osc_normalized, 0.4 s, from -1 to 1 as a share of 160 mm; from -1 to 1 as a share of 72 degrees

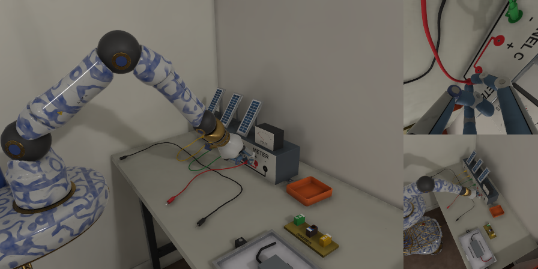R 684 -113 73, 65 0 -76, 76 -1 65, 18, tips 0 28 100, 11 3 142, -11 2 143. Base. Camera 101 -825 579, 46 80 -40, 85 -52 -7

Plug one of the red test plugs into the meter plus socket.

[0.034, 0.051, -0.132, -0.002, -0.010, 0.022, 0.96, 0.000, 0.000, -0.005, 0.000, 0.000, 0.000, 0.000, 0.000, 0.000, 0.000, 0.000, 0.000]
